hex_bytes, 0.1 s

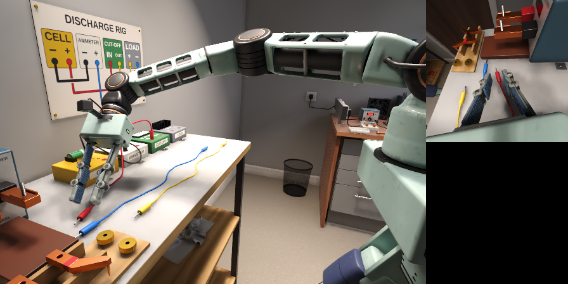R -257 253 440, -7 71 -71, -100 0 10, 30. Base. Camera 298, 1 30 96, 100 -2 0

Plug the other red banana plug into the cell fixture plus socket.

7F87FF80C8168027EED36800800800
